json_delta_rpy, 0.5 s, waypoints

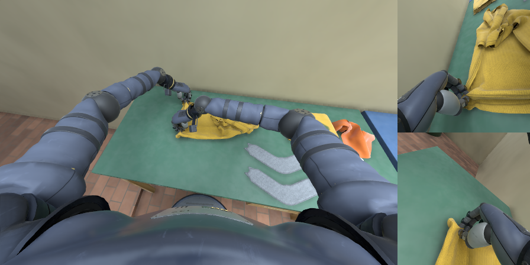R 486 114 835, 0 2 -100, 16 99 2, 0, tips 16 44 122, 21 58 125, 4 55 124, -13 52 122, -28 55 109. L 691 114 834, 1 -3 -100, -39 92 -3, 0, tips 16 -46 121, 22 -58 125, 4 -55 124, -12 -53 122, -28 -55 110. Base. Head 3 58. Camera 119 4 1409, 53 3 -85, 5 -100 0

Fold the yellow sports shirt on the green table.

{"right": {"position": {"x": -3.7, "y": -0.7, "z": 25.2}, "rotation": {"roll": 0.0, "pitch": 0.1, "yaw": 0.0}, "thumb": {"thumb_x": 1.5, "thumb_y": 12.8, "thumb_z": -5.6}, "index": {"index_x": -0.2, "index_y": -11.9, "index_z": -4.0}, "middle": {"middle_x": 0.1, "middle_y": -3.7, "middle_z": -1.9}, "ring": {"ring_x": 0.0, "ring_y": -0.1, "ring_z": 0.0}, "little": {"little_x": 0.0, "little_y": -0.5, "little_z": 0.0}}, "left": {"position": {"x": -0.4, "y": -7.0, "z": 27.0}, "rotation": {"roll": -0.3, "pitch": 0.0, "yaw": 0.0}, "thumb": {"thumb_x": 0.9, "thumb_y": -11.5, "thumb_z": -5.0}, "index": {"index_x": -2.0, "index_y": 12.0, "index_z": -4.0}, "middle": {"middle_x": 0.6, "middle_y": 2.8, "middle_z": -0.5}, "ring": {"ring_x": 0.0, "ring_y": 0.5, "ring_z": 0.0}, "little": {"little_x": 0.0, "little_y": 0.5, "little_z": 0.0}}, "head": {"pan": -0.2, "tilt": 0.0}}
